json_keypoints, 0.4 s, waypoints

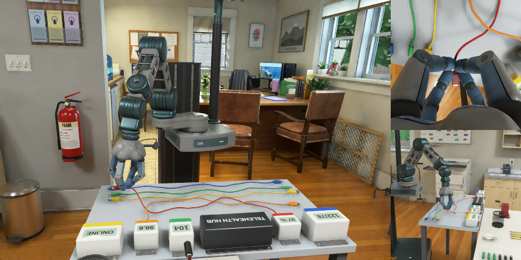R 417 -394 91, 6 -13 -99, 81 -57 13, 13, tips 0 -13 154, 9 0 152, 0 19 156, -20 0 156. Base. Camera 1267 -503 509, -89 37 -26, 38 92 3
{"arm": {"points": [409.9, -377.9, 209.3, 404.1, -384.1, 88.5, 430.9, -403.1, 92.7], "thumb": [0.0, -13.0, 153.7], "index": [8.5, 0.0, 151.7], "middle": [0.0, 19.2, 155.8], "ring": [-19.6, 0.0, 156.0]}, "base": [0.0, 0.0, 0.000]}

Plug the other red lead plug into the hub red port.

{"arm": {"points": [406.0, -354.9, 225.7, 402.4, -368.4, 105.2, 435.5, -379.5, 110.7], "thumb": [0.0, -18.1, 156.7], "index": [15.1, 0.0, 154.9], "middle": [0.0, 16.0, 155.1], "ring": [-15.5, 0.0, 155.3]}}
